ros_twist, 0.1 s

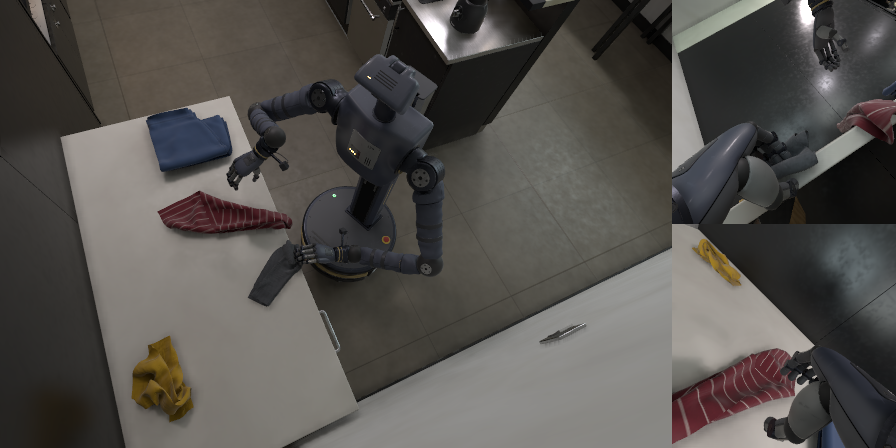R 451 -258 963, 16 -7 -99, 96 -24 17, 61, tips 15 9 124, 21 85 126, 4 85 125, -13 86 122, -28 88 109. L 464 35 784, 69 -58 -43, -33 28 -90, 25, tips 15 -27 124, 21 -67 125, 3 -68 125, -12 -66 122, -27 -68 109. Base. Camera 875 380 2252, -38 -20 -90, -67 74 11

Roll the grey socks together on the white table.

right_twist: {linear: {x: 0.000, y: 0.000, z: 0.000}, angular: {x: 0.00, y: 0.00, z: 0.00}}
right_gripper: {position: 0.061}
right_thumb: {thumb_x: 0.000, thumb_y: 0.000, thumb_z: 0.000}
right_index: {index_x: 0.000, index_y: 0.000, index_z: 0.000}
right_middle: {middle_x: 0.000, middle_y: 0.000, middle_z: 0.000}
right_ring: {ring_x: 0.000, ring_y: 0.000, ring_z: 0.000}
right_little: {little_x: 0.000, little_y: 0.000, little_z: 0.000}
left_twist: {linear: {x: -0.001, y: -0.004, z: 0.012}, angular: {x: 0.11, y: 0.10, z: 0.00}}
left_gripper: {position: 0.016}
left_thumb: {thumb_x: -0.005, thumb_y: 0.032, thumb_z: 0.014}
left_index: {index_x: 0.000, index_y: -0.011, index_z: 0.010}
left_middle: {middle_x: -0.003, middle_y: 0.009, middle_z: 0.005}
left_ring: {ring_x: 0.000, ring_y: 0.000, ring_z: 0.000}
left_little: {little_x: 0.000, little_y: 0.010, little_z: 0.000}
cmd_vel: {linear: {x: 0.000, y: 0.000}, angular: {z: 0.00}}
